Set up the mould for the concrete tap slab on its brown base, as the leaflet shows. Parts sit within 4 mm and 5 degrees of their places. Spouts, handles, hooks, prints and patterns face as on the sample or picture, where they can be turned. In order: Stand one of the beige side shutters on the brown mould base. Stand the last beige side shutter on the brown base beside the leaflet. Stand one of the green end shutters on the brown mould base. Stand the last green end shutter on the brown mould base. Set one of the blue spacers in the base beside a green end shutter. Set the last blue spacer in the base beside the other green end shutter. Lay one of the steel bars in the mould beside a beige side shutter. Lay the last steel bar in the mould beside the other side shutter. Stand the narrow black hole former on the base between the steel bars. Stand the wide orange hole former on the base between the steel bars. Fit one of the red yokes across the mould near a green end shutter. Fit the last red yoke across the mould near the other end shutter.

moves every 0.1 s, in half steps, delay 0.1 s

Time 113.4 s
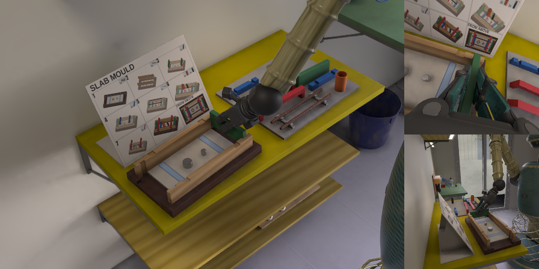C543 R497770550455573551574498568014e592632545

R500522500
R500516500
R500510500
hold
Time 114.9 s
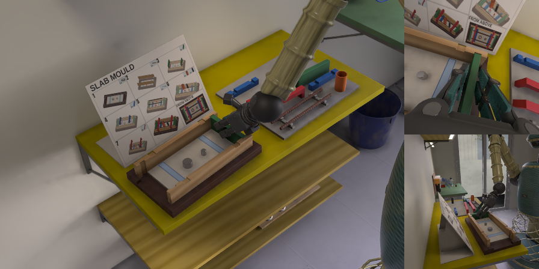C543 R497774550455573551574498568025e590633546

R500446500
R500432500e547464483
R506436505500494500500e553466491
R514448512500488500500e557474510
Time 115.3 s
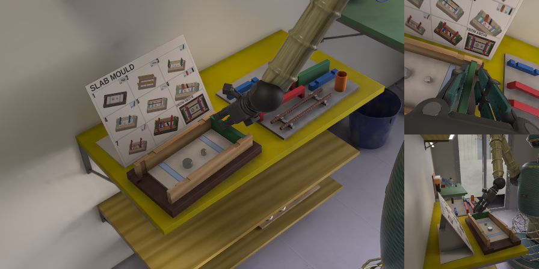C543 R497761550454573551573498568025e600627544

R524464524500480500500e568484538
R535478533500470500500e579492558
R541484541500466500500
R545490542500464500497
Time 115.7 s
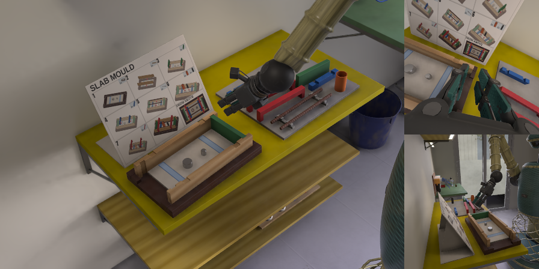C543 R503754556446573542560498580025e617624555

R545496542500464500500
R548498545500464500500
R550498546500464500500
R551500545500464500500e590516552
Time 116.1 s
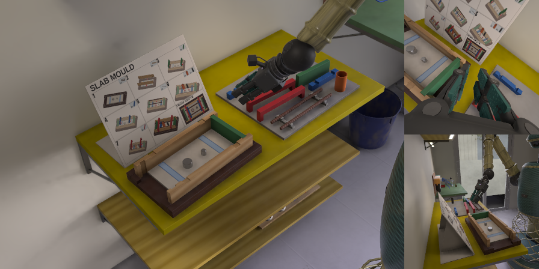C543 R514753565436573525535498594022e638628571

R552502547500464500500e585512537
R555504550500464500500e575506520
R556504551500464500500e564500505
R558504553500464500500e552496498
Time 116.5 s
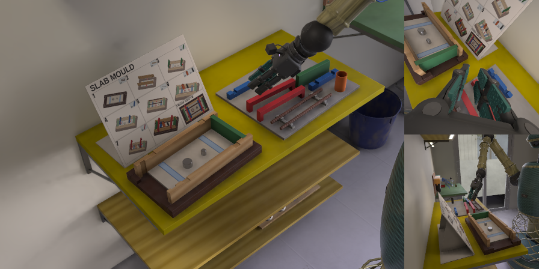C543 R526754576432573506508499600022e655630578

R559504557500464500500e544496496
R567508561500464500500e538500499
R570508563500464500500e534506503
R571510565500464500500
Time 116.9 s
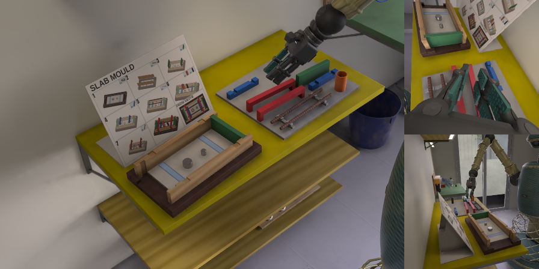C543 R539755589432572487480499598022e665631579

R571512567501466498500
R572514570501468498500
R567518563498472499500
R558520556498476499500
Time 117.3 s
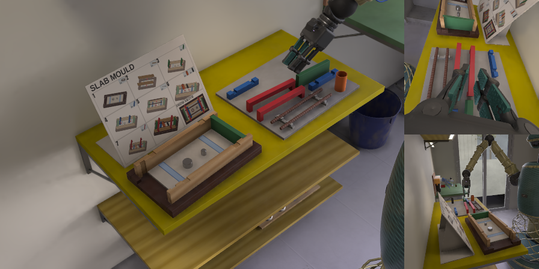C543 R556757604438572470455499589022e672636584

R544522544501482498500
R531522532501488498500
R517520517
R505516510500498500500
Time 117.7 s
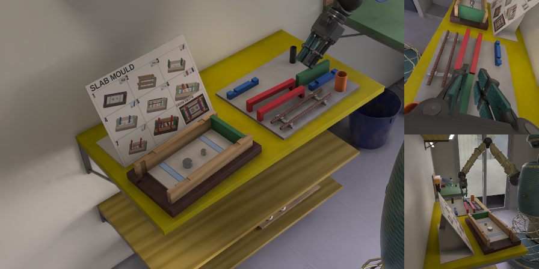C543 R565762613442572462444499583022e674640588

hold
R498500499
hold
hold
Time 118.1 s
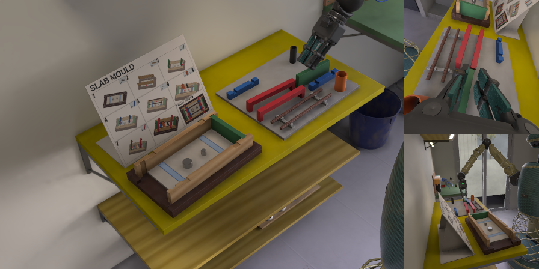C543 R565764613442572461444499583022e674641589

R498514499
R497528497
R497536497
R498538499
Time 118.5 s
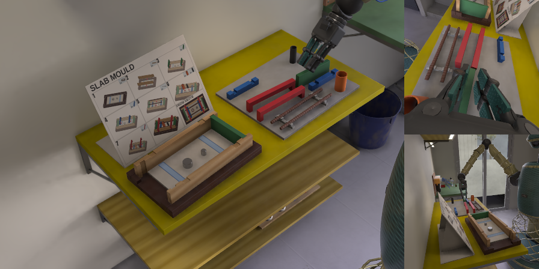C543 R565768613443572461444499583022e673644592

R498532499
R500526500501500498478
R500516500
hold
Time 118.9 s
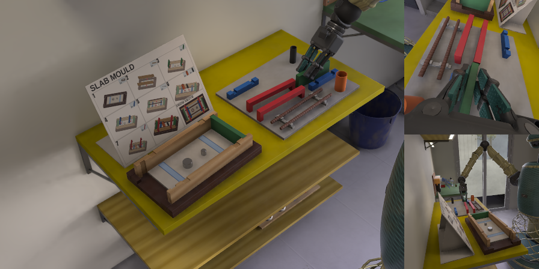C543 R565775613443573462444500583015e671647595

hold
hold
hold
R498488499
R498470499
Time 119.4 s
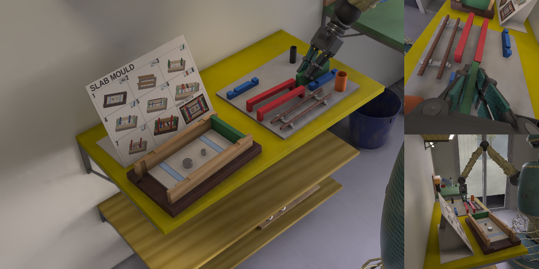C543 R565775613443573462444500583014e671646595

R500442497
R497422495500502500500e519462460
R483424486499506502500e519466460
R468436472498510506500e512472465
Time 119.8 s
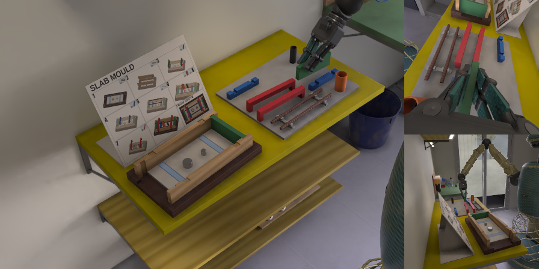C543 R564761612442572462445499584014e674639587

R447446457496516507500e506478471
R432454441495522509500e506484481
R423466433496524510500
R422476432496526510500
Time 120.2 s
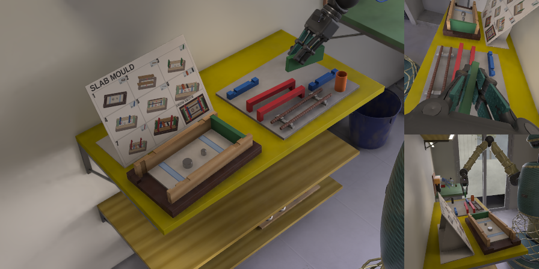C543 R552751602434568469457499590014e674635582

R422484432496526510500
R420488430496528510500
R419492432498528509500
R419496432499526507500
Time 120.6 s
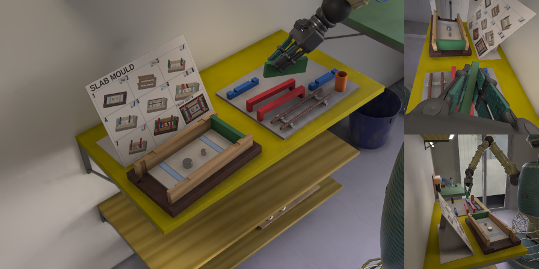C543 R534748587424563482476499597014e671638587

R420498430499526507500
R422500432499528504500e454574574
R423502433499528504500e426560558
R420504430499526504500e402542537
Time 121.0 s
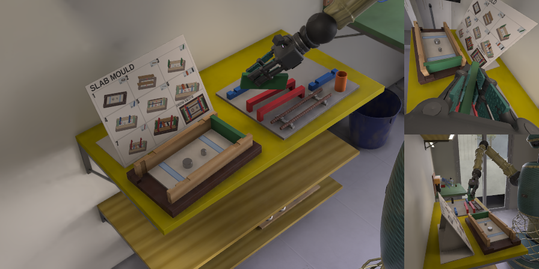C543 R517748572421561498497499600014e659650599

R420504430500526503500e385522511
R422506432500528500500
R420506430500528500500
R419506429498526499500
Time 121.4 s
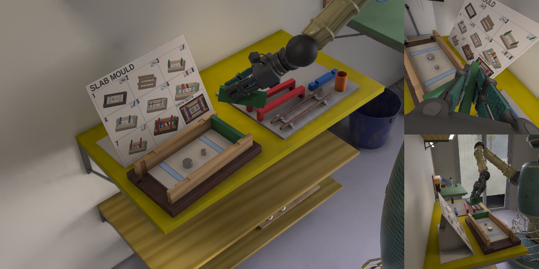C543 R500749556422560515517499598014e632651596

R419508429498526496500
R420506430498526496500
R421506429498526496500
R423506430498526496500
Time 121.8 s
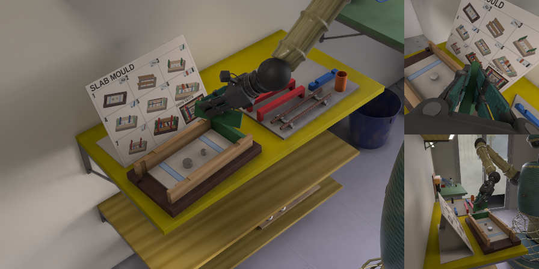C543 R482751541428563529537499593014e603647579

R423506430498526493500
R421506429497526492500
R420506430494526492500
R423506433494526492500
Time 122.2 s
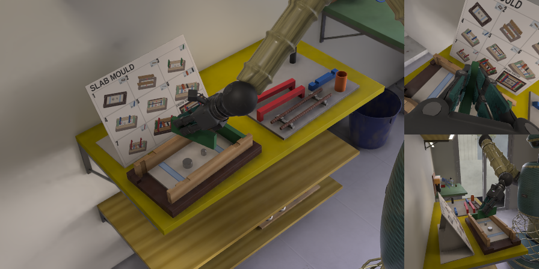C543 R464752525439567542555498584014e580649559

R430506437495524493500
R438504443494522495500
R449502455494518495500
R461502466495512496500
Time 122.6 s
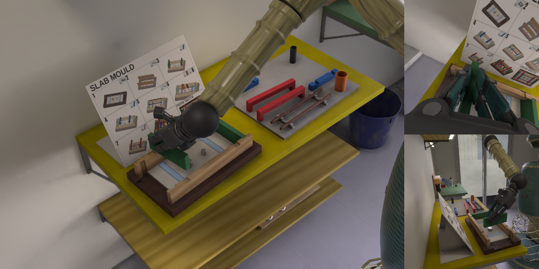C543 R450754512452573549569498572014e564656544

R474502478497508497500
R485500487
R492500493497502500500
hold
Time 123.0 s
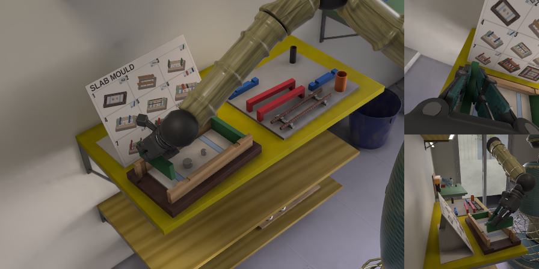C543 R444754507456575550573498568014e560659541

hold
hold
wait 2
R503516500
R503530500
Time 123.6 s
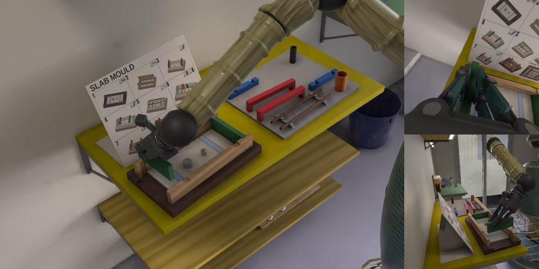C543 R444755507456575549574499568014e560660541

R502528501e492506493
R500516500
R501508498
R500506500
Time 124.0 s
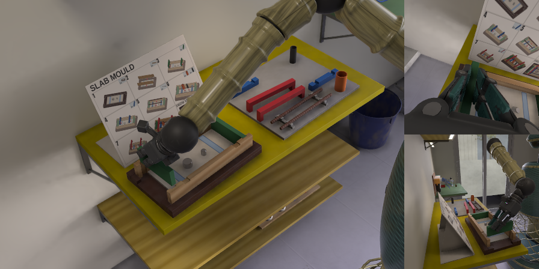C543 R445760507456575549573499568014e558661540

R500504500
R500502497
R498504499
R497504500
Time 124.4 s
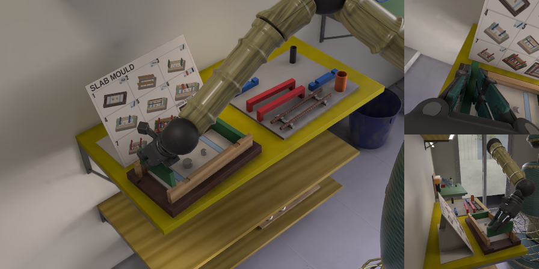C543 R445761507456575549573499568014e558661540

R497502503
R499502504
R500502503
R502502501
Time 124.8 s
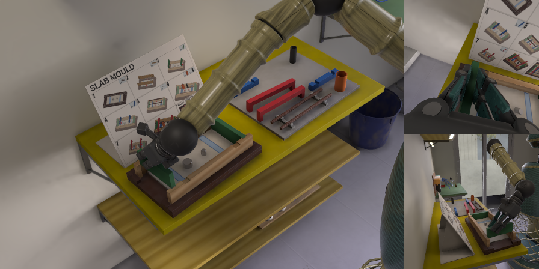C543 R444762508456575549573499568014e558662540

R502502501
R503504503
R503512500503500500500
R503520497
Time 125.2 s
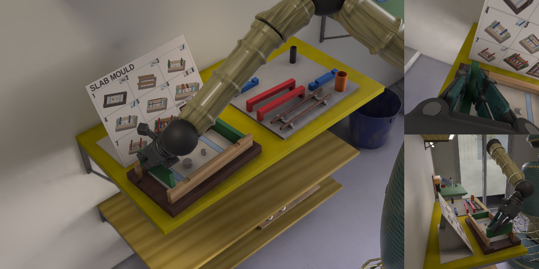C543 R444762508456575549573499568014e557662540

R501524496504498501500
R501522498505498504500
R503522500
R501526498
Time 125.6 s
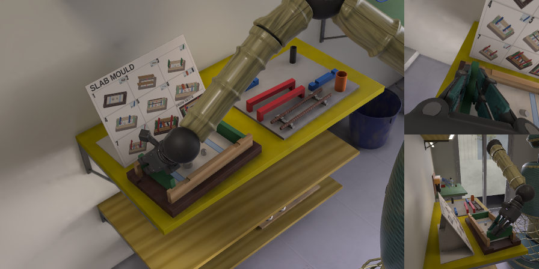C543 R444768508454573551573499568014e556664538

R501526498
R501522498
R501514498
R500508500
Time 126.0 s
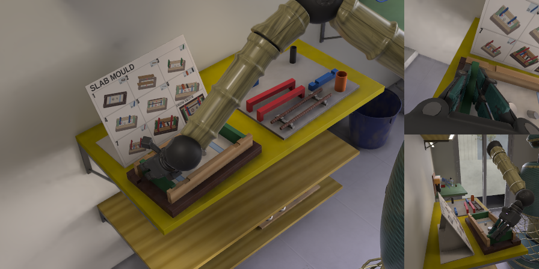C543 R445773507454573551573498568014e554666538

R502504501
hold
hold
R500500500500500500510
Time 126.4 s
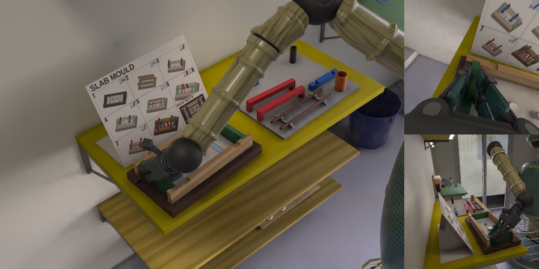C543 R445774507454572551573499568014e554666538

hold
hold
hold
R500500500
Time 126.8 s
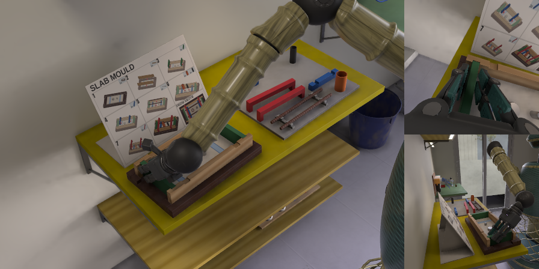C543 R445774507454572551573499568025e554666538

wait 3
R500484500
R500464500
R502442501
R503430500
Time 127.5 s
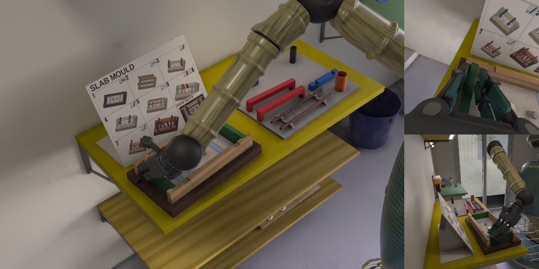C543 R445769507454572551573499568025e556663538

R512434508500502500500
R527450521500506500500
R550468540498510499500
R571482556497514497500
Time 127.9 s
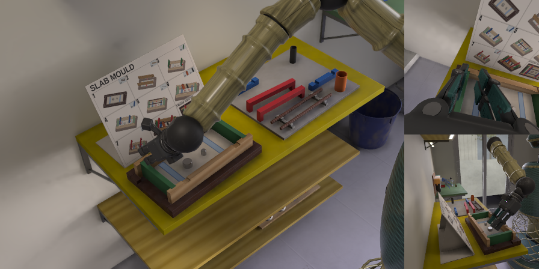C543 R449756511455572552575499566025e564656543

R582490564495518496500e552464540
R587494568495520496505
R588498566495522496500
R588502569495524496500
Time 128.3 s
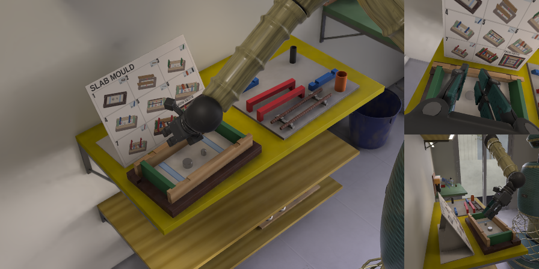C543 R467753525464575555583499556030e576648553

R587504568495524496500
R587502568495524496500
R588504569494526495500
R588506569494528495500
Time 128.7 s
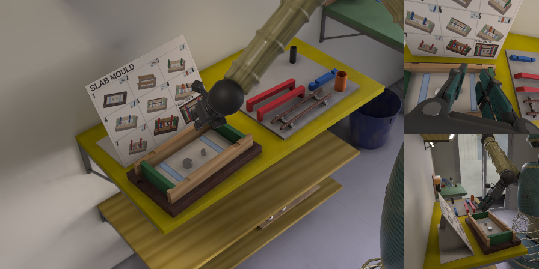C543 R486754540475577558592499540030e589644563

R587506568494528498500
R587508568494528498500
R588508569493530496500
R588508569493532496500
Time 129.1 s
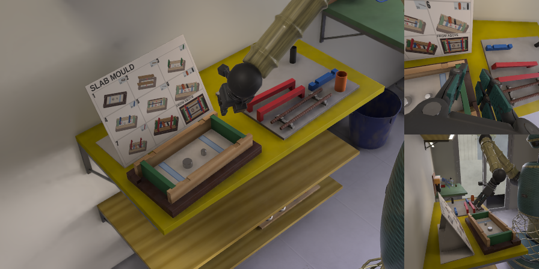C543 R506755555488581558598499521030e602642573

R588508566491532498500
R588510566491532498500
R588510569493534499500
R587508568493534499500
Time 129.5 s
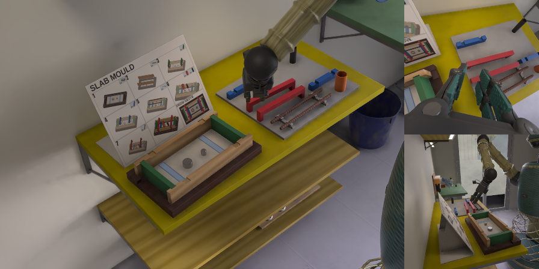C543 R525757570502584554600499497030e618642583

R588510566492534501500e575514544
R587512568492536501500e577518546
R587512568492538501500e578518541
R585512566492538501500e582520537
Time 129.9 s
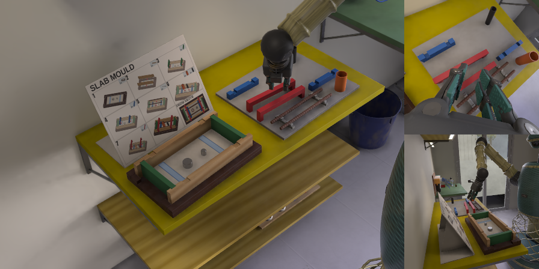C543 R544759585515588546596499471030e636646593

R584514565493538502500e582522534
R582516564492538503500
R581518562493538505500
R578520560495536503500
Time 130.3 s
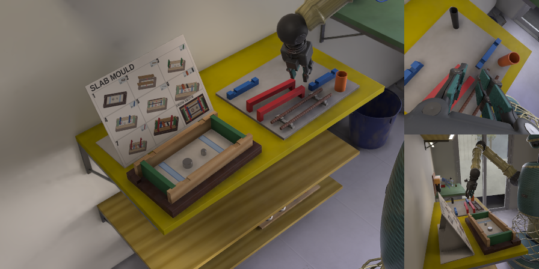C543 R563762599524591535584499445030e655651600

R572522555495534503500
R563526547495532503500
R549528538497526503500e551532521
R536528529497518503500e535528517
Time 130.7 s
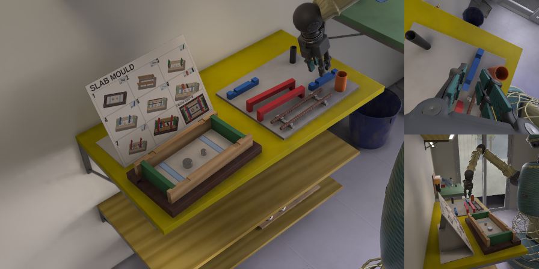C543 R578767611528593524567499426030e669658605

R521524516499510502500e518516510
R507516504500504500500
R501508498
R500502500
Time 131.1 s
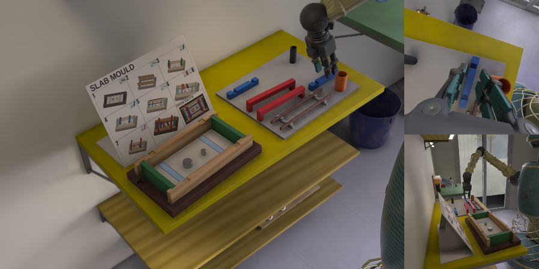C543 R582772614528594521562499422030e671661606

hold
hold
R498508499
R498516499
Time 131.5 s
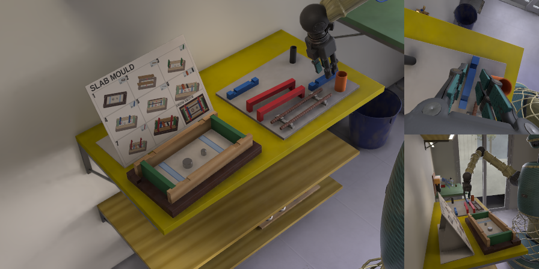C543 R582772614528594521562499422030e671661607

R498522499
R498524499
R500522500
R500516500501500498470
